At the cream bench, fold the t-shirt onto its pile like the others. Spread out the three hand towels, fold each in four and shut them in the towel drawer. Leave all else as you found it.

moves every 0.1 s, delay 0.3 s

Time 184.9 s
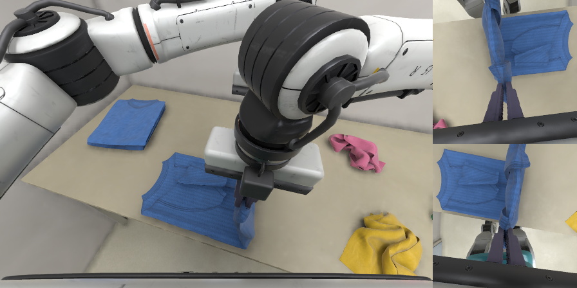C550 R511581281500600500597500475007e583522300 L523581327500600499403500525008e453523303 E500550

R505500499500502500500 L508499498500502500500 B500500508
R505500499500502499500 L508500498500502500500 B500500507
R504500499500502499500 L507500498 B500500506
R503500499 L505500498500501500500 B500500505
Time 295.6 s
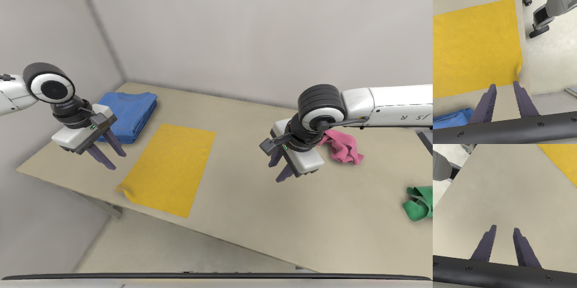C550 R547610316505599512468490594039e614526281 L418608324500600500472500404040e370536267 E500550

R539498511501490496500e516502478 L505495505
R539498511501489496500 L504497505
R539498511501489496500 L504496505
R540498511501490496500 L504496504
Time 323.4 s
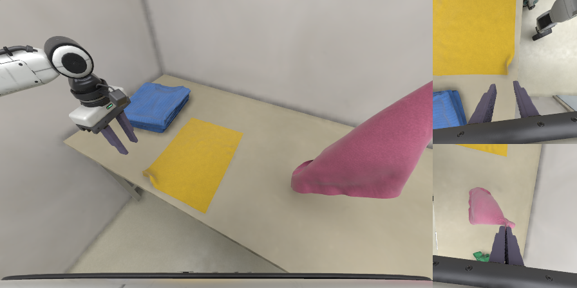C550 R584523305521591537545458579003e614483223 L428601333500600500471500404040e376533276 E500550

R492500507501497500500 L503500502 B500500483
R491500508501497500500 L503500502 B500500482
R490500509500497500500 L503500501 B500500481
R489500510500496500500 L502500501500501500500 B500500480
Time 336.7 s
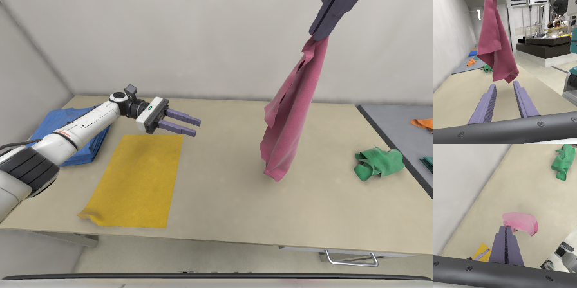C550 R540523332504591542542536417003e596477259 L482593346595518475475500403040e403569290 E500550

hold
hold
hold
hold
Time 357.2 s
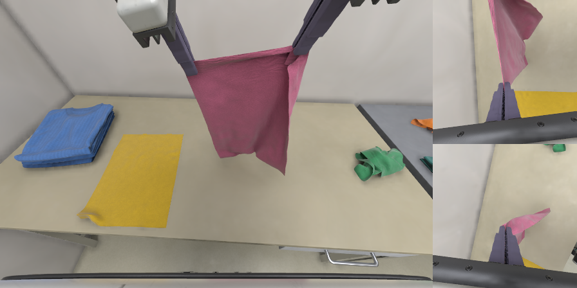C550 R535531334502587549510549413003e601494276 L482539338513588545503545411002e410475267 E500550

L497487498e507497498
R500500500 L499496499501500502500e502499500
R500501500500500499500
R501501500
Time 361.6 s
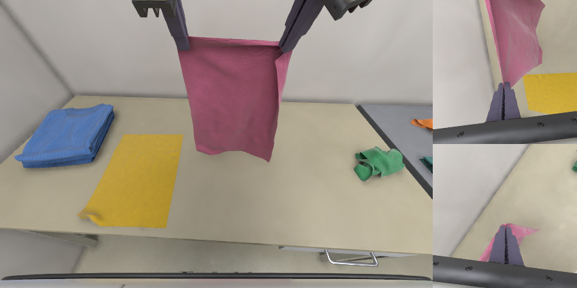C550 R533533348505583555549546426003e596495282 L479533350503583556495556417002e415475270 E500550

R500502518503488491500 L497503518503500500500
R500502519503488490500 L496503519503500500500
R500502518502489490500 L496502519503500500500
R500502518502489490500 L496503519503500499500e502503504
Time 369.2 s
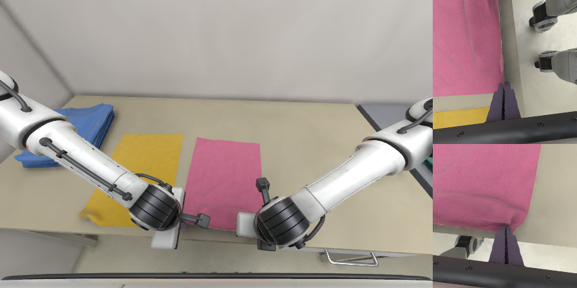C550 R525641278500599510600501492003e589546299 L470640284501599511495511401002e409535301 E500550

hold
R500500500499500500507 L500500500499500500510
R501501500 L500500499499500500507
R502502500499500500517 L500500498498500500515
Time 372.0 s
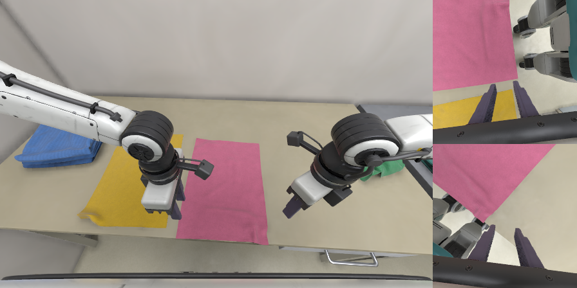C550 R553610290500600496584502554045e622522270 L472612291500600493495493400039e402516295 E500550

R540490523501484500500 L505490518
R542492524501485500500 L505490519502500500500
R545494526502485500500 L506491520503500500500
R543495524502485500500 L506493519
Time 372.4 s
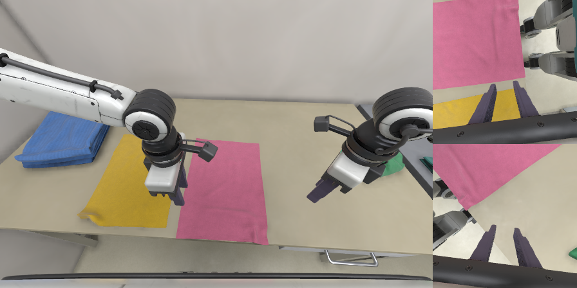C550 R572605301500600498567502574041e629526256 L474606299500600497495497400039e403514294 E500550

R527498515501490499500 L503496512501500500500
R509500505
hold
hold
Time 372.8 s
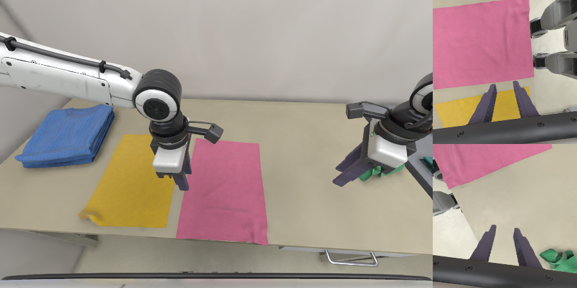C550 R586603309499600500554501584041e632529249 L476603305500600499495499400039e405513295 E500550

hold
hold
R517501504500504500500
R536502508500508500500
R543504509500509501500
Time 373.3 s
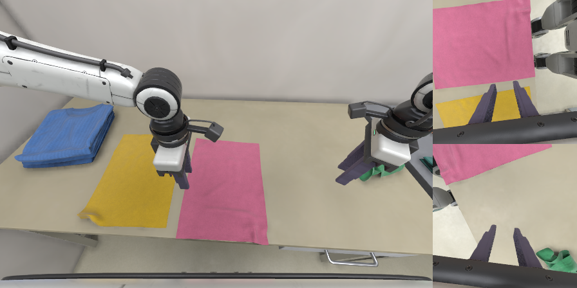C550 R586603309500600500554500584041e632529249 L476603305500600499495499400039e405513295 E500550

R542505509500508500500
R541507509500508499500
R540507509500509499500
R540508509500509500500e500499498
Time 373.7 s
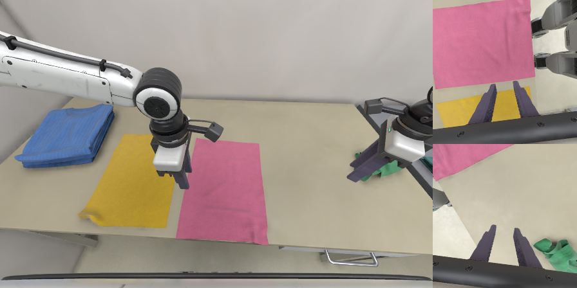C550 R601605312499600500563501578041e633532244 L476603305500600499495500400039e405513295 E500550

R540509509500508500500e499498501
R539509509501508499500
R539509510501509499500
R539511509500509499500
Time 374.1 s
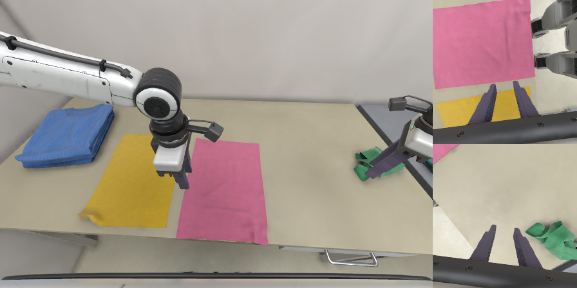C550 R621609317499600499573501568041e634533243 L476604305500600500495500400039e405513295 E500550

R538514509500509499500
R537516510500510499500
R537517510500510499500
R537518510500510499500
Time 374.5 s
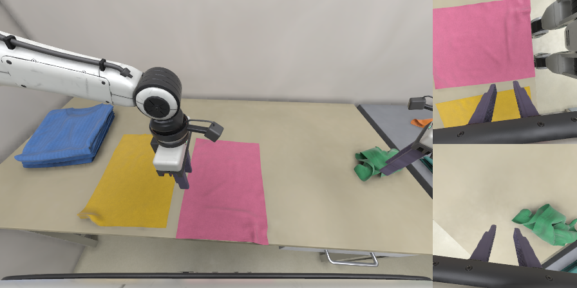C550 R636613320499600500581501559041e633532247 L476603305500600500495500400039e405513295 E500550

R535517509501509499500
R521511506501505499500
R507503502
hold
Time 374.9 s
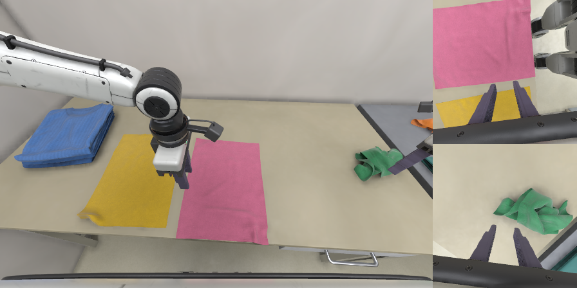C550 R653620325499600499589501545041e629534258 L476603305500600500495500400039e405513295 E500550

hold
R499501498504503500500
R497502495508506500500
R496502494510507500500
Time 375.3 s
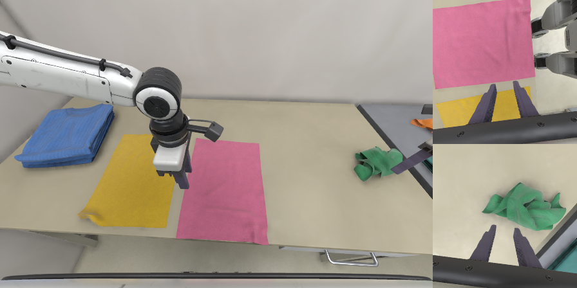C550 R656622326500600500590500543041e629534259 L476603305500600499495499400039e405513295 E500550

R496501495509506500500
R498501498505504500500
hold
hold
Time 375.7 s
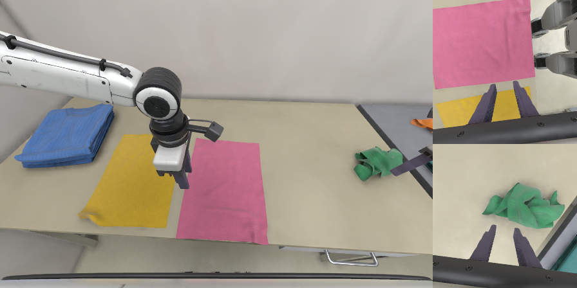C550 R655623324501599513594495534041e633535246 L476603305500600499495499400039e405513295 E500550

hold
hold
R499500501 B500500499
R498500502 L501500500 B500500497
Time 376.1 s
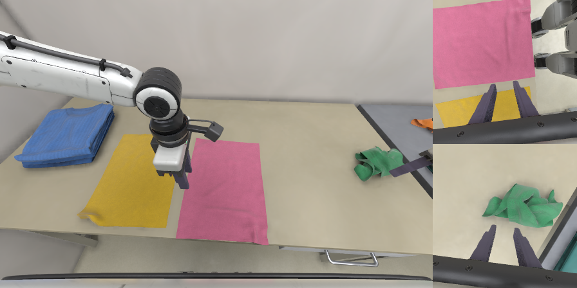C550 R655623324501599514594494533041e633536245 L476603305500600499495499400039e405513295 E500550

R498500502 L502500500 B500500496
R498500503501499500500 L502500501500501500500 B500500494
R497500505 L502500501e503496500 B500500492
R495500506500499500500 L503500500500501500500 B500500490
R494500508500498500500 L503500500 B500500489
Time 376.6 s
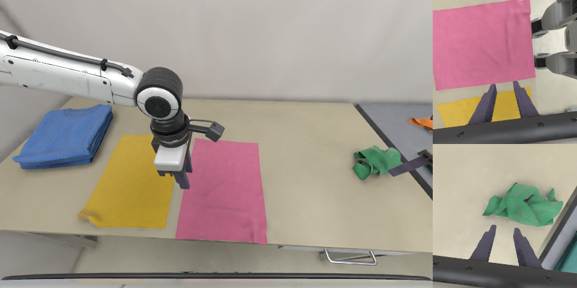C550 R654623325501599515594494533041e633535246 L476603306500600499494499400039e405513295 E500550

R493500510500498500500 L502500500500501500500 B500500487
R492500512500498500500 L502500500 B500500485
R490500514500497500500 L502500501 B500500484
R489500515500497501500 L502500501500501500500 B500500483
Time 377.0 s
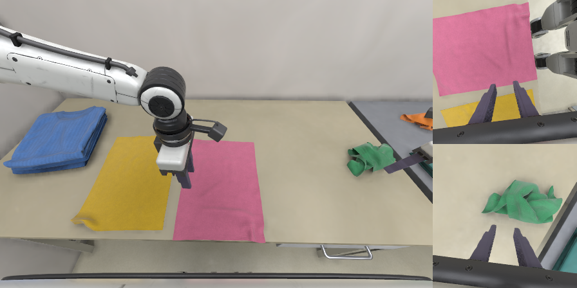C550 R651623328501599515593494535041e633535248 L477603306500600500493500400039e407512295 E500550

R487500516500497500500 L502500500 B500500482
R486500517500497500500 L502500500 B500500480
R485500519500496500500 B500500479
R484500520500496500500 L502500501 B500500479
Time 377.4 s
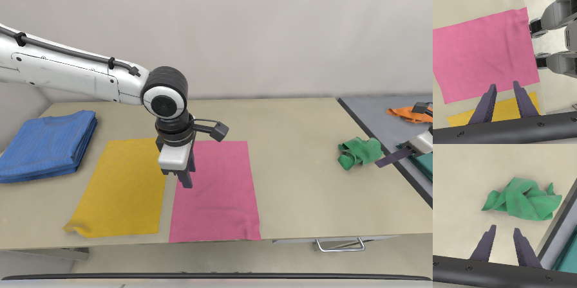C550 R646623335500599515592494540041e631534254 L478603306500600500492500400039e408512296 E500550

R483500520500496500500 L501500501500501500500 B500500478
R482500520500496500500 L501500500 B500500477
R481500521500496500500 B500500477
R480500522500496500500e487497521 L501500500 B500500477
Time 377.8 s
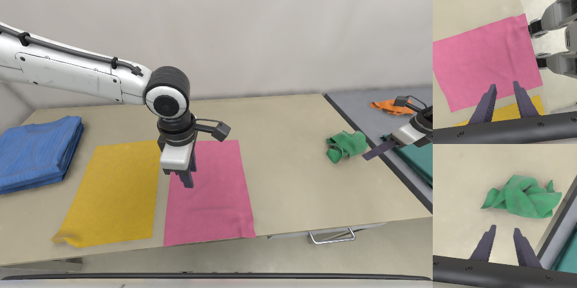C550 R639623343499599515589495545041e627534263 L479603306500600500491500400039e408512296 E500550

R478499522500495500500 B500500477
R478499521501495500500 B500500477
R478500520500496500500 B500500476
R478500521500496500500 B500500476
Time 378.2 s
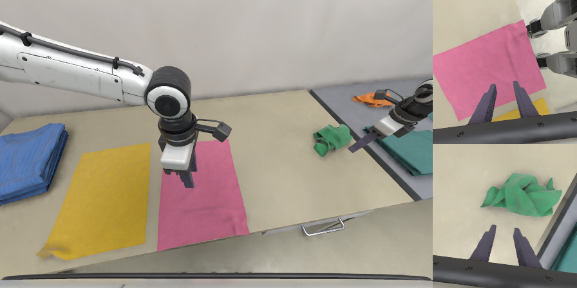C550 R630623353498599514586495551041e622534272 L479603306500600500491500400039e409512296 E500550

R477500520500495500500 B500500477
R477500519500495500500 B500500478
R476500519500496500500 B500500479
R477501518500496500500 L499500500 B500500479
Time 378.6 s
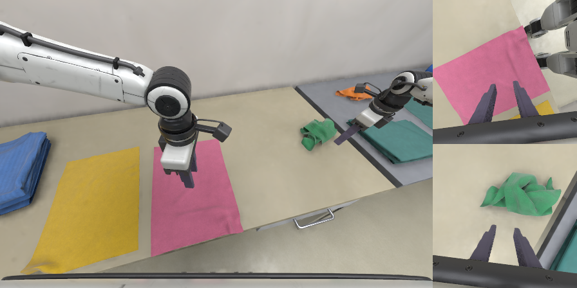C550 R620623362497599514582495557041e615535281 L479603306500600500491500400039e409512296 E500550

R478500517501495500500 B500500480
R479499516501496500500 L499500500 B500500481
R479500515500496500500 L498500499500499500500 B500500483
R479501514500496500500 B500500484
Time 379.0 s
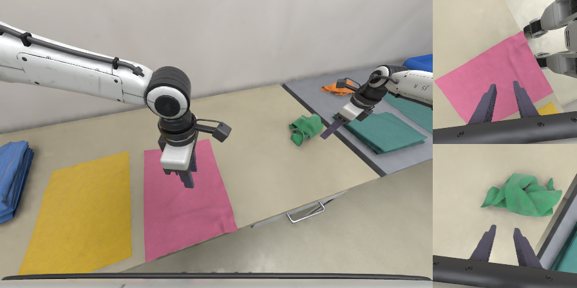C550 R608623371495599514577495563041e607537289 L479603306500600500491500400039e408512296 E500550

R480500513500497500500 L498500500 B500500485
R483500512500497500500 B500500486
R484500511500497500500 L498500500500499500500 B500500488
R485500510500497500500 L498500500 B500500490
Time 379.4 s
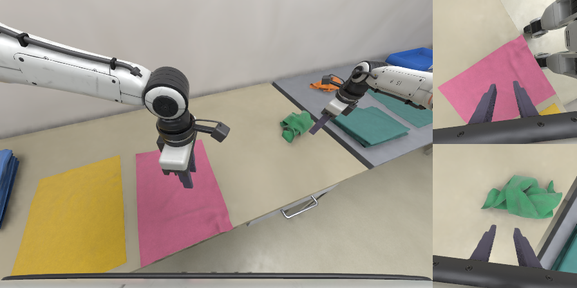C550 R599623377494599514574495567041e599539295 L478603306500600500492500400039e407512295 E500550

R486500508 L497500499 B500500492
R488500507500498500500 L497500499 B500500493
R490500506 L498500499500499500500 B500500495
R492500505500499500500 L498500500 B500500497
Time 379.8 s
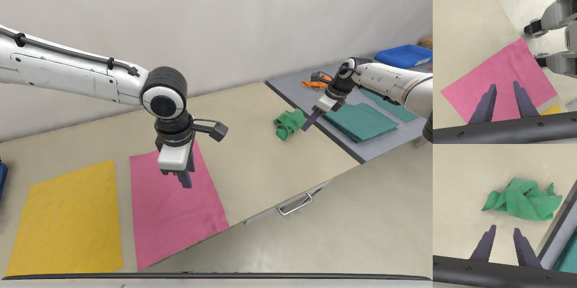C550 R593623381494599513571495570041e591541298 L477603306500600500493500400039e406512295 E500550

R494500504 L497500500500499500500
R496500502501499499500 L497500499
R497500502
R499499501500499500500
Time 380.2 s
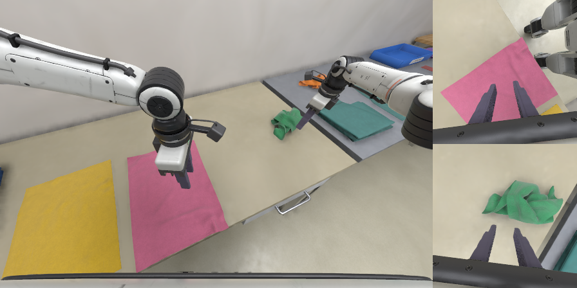C550 R589623383494599513570495571041e586542300 L476603306500600500495500400039e406512295 E500550

R498500501 L499500500
hold
R500500500
hold
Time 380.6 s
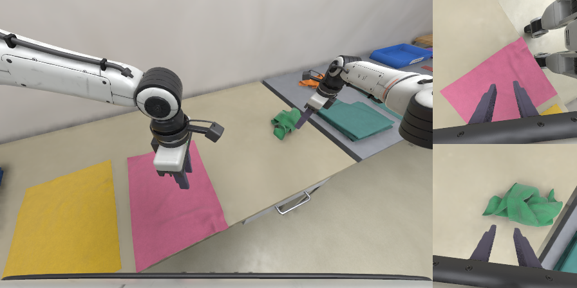C550 R589623383494599513569495572041e586542301 L476603305500600500495500400039e405512295 E500550

hold
hold
R501501498504503502500
R500501496508506504500
R501501494510508505500
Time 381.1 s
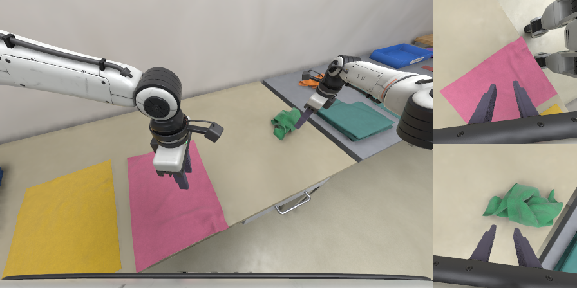C550 R589623383494599513569495572041e586542301 L476603305500600500495500400039e405512295 E500550

R500502495511509505500
R499504496511509506500
R499504496511508506500
R500505496511509506500
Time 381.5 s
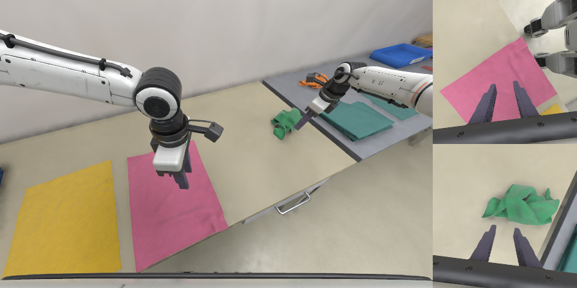C550 R589624381490595528577489562041e604537291 L476603305500600499495500400039e405512295 E500550

R500505497511509506500
R500506498512509506500
R500506498512509506500
R500507498511509506500
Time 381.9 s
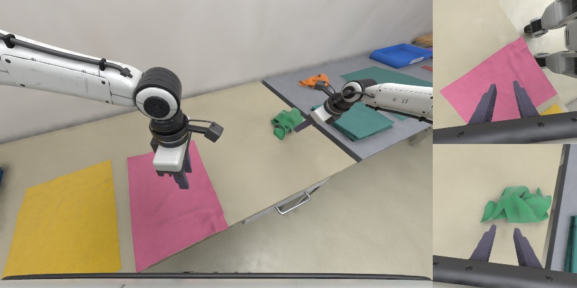C550 R589626380487589544585487551041e614537282 L476603305500600499495499400039e405512295 E500550

R500507499511509506500e509509487
R499508499511509506500e510517485
R500508500511509506500e509526485
R500508502512509506497e507531484
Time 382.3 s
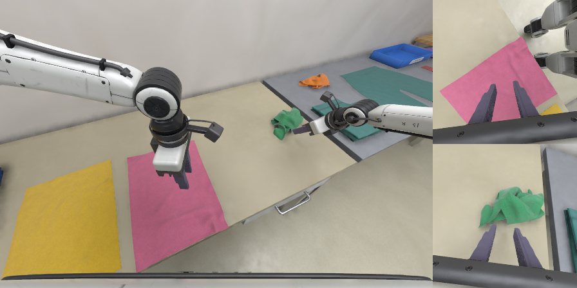C550 R589628379487579561592487536041e619539276 L476603305500600499495499400039e405512295 E500550

R500508503512509506500e505537481
R498506504511507505500e501541482
R499506504508505503500e498539483
R501504503506504502500e496536483
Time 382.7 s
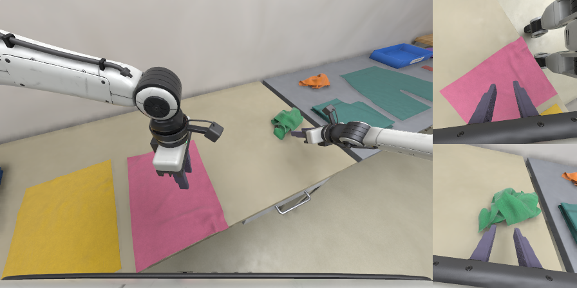C550 R588632379489566574597491521040e622552269 L476603305500600500495500400039e405512295 E500550

R497502504505503502500e491540482
R499504503505504502500e486545479
R502505503506504503500e480550477
R503505503506505503500e470555475
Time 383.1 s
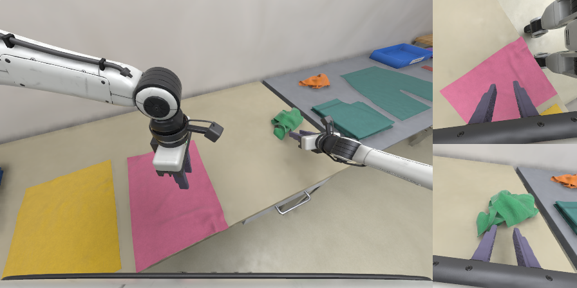C550 R588634381492557582599494513038e620569261 L476603305500600499495500400039e405512295 E500550

R504506503506506503500e461554477
R506508501507506503500e457547480
R506506500505505501500e469530487
Re486512495
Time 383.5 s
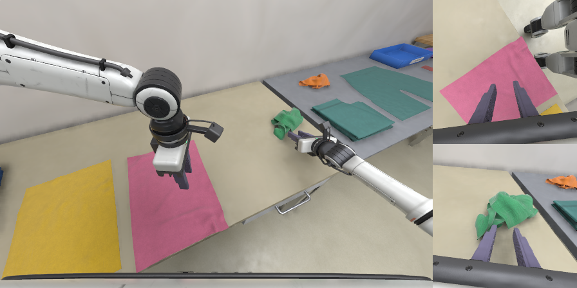C550 R587637382495550586600498507038e608591251 L476603305500600499495499400039e405512295 E500550

R501498501
hold
hold
R500501504
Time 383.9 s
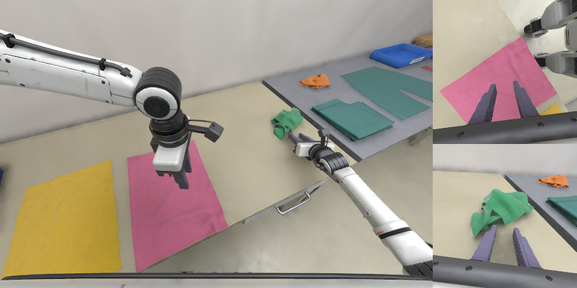C550 R589639382499546589600500501038e600599248 L476603305500600499495500400039e405512295 E500550

R502503509500500501497e495500509
R502503512e494500512
R502501513e494500512
R502500512e494500512
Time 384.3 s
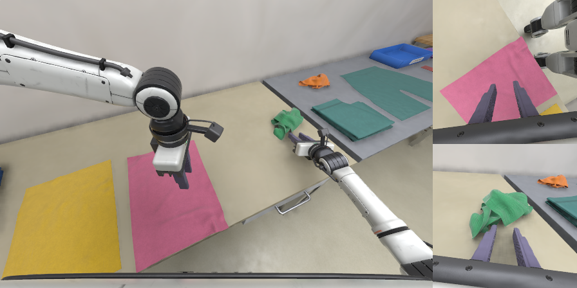C550 R590640384499545589600500501038e599599250 L476603305500600500495500400039e405512295 E500550

R501500512e494499511
R500501512
R499501512
R499500508
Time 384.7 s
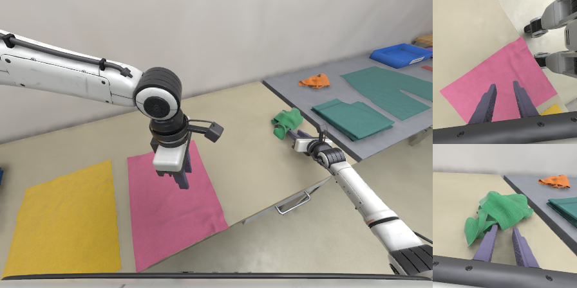C550 R590640389498545589600500501035e596598255 L476603305500600500495500400039e405512295 E500550

hold
hold
hold
hold
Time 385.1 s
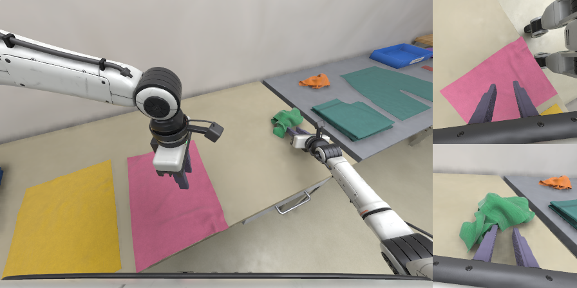C550 R590640393499545589600500501035e595598259 L476603305500600500495500400039e405512295 E500550

R500500500500500500491
R501500501500500500483
hold
R501500501500500500475
R501500501
R501500501500500499492
hold
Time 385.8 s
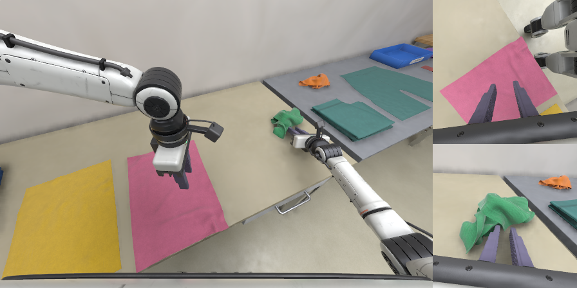C550 R590640393499545589600500501008e595597259 L476603305500600500495500400039e405512295 E500550

R501500501500500500500
hold
hold
hold
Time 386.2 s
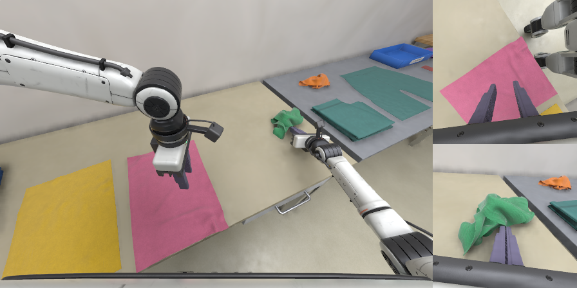C550 R591640394499545589600500501001e595597259 L476603305500600500495500400039e405512295 E500550

R498487501500498498500 L501499502501498497500
R497474502500496496500 L501497505502496495500
R496469502499495495500 L501496506502496494500
R495470502499495494500 L502496506502496494500
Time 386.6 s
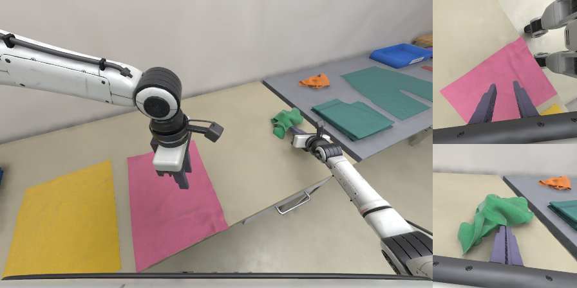C550 R590636394498545589600498503001e596596259 L476603306503600501497501400039e404513294 E500550

R494469502500496494500 L502496507502496494500
R494468502500495494500 L502496508502496493500
R493467502499493493500 L502496508503495492500
R492467502499492491500 L503496508503494492500
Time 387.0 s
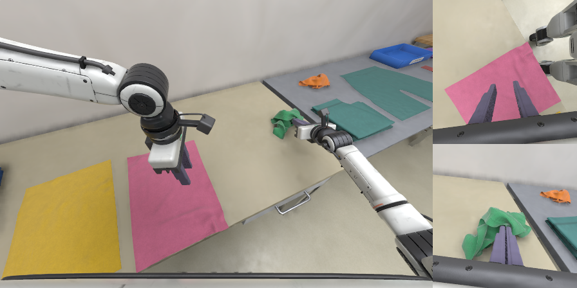C550 R588622395496546589599489510001e601592260 L477601309512599504503504400039e398514292 E500550

R491466501499491489500 L503495508503494491500
R490465501499490488500 L503495509503494491500
R488464500499489488500 L502495510503494491500
R486464500499490488500 L503494510503494491500
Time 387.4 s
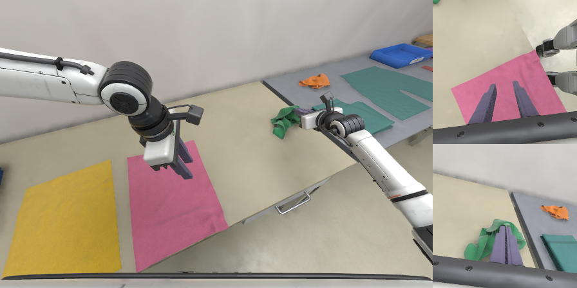C550 R584607395492549587594474523001e607585264 L478599313524596510513507401039e391516288 E500550

R485464500499490488500 L503494510503494491500
R485463499499489489500 L503494510503493490500
R485464498499490489500 L503494511503493490500e487504489
R484464497499490488500 L503494511503494491500
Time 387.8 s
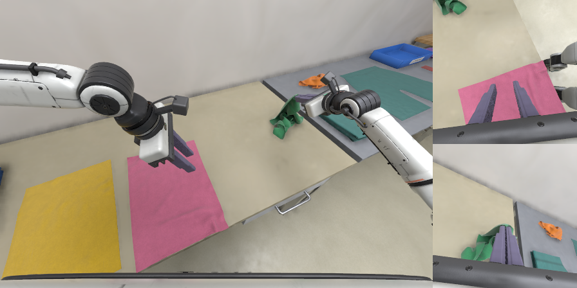C550 R579593395488551585584460536001e611576269 L479597317535592517522509403039e385519284 E500550

R484465496499490488500 L503495510504494491500
R484466495499490488500 L502495510504494491500
R483466494499490489500 L502495509503494491500
R483467493499490489500 L503494509503494492500
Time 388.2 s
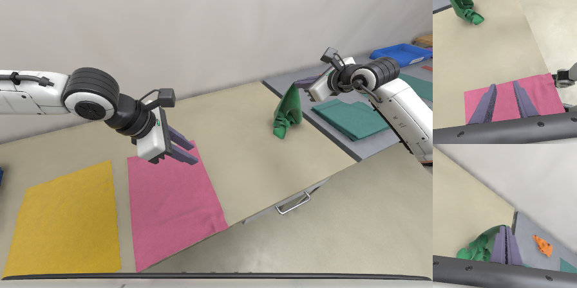C550 R572577394485555582569446548001e612567275 L480594322546585525533510406039e380521279 E500550

R482467493499490488500 L503495509503494492500
R481468493499490488500 L503495509503495492500
R479468492499490489500 L502495509503495492500
R479468491499490489500 L502495509503494491500
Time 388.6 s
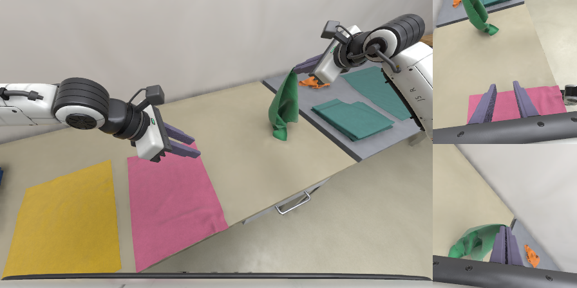C550 R564562391483559579550436558001e610559281 L481592326553578534543510410039e377525276 E500550

R478468491499490488500 L502495509503494491500
R476469490499490488500 L502495508503495492500
R475469490499490488500 L502495508503495492500
R475469490499490488500 L503495509502494492500
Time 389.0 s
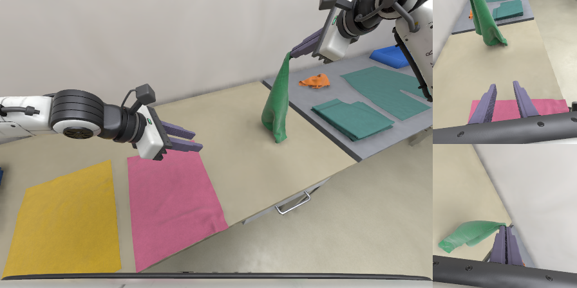C550 R554546386482564575525429566001e605549288 L482589330560567543553507415039e374529273 E500550

R474469490499490489500 L502495509502494492500
R473470489499490489500 L502495509503494491500
R472471488499490488500 L502496508504494491500
R474473489499491489500 L502496507503495492500
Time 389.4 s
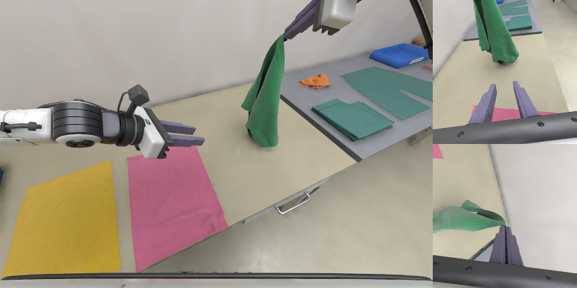C550 R544534382483567572504428569001e598537295 L483587334563559550560503420039e372534271 E500550

R484483493500494493500 L501497505
R495494498500498498500 L500499502501499499500
hold
hold
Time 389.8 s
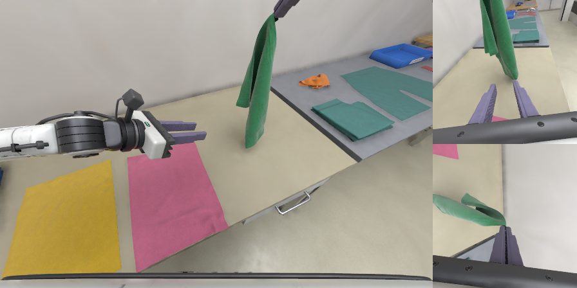C550 R533523378485571569484429569001e589526299 L484586337566550556565500424039e372540270 E500550

hold
hold
hold
hold
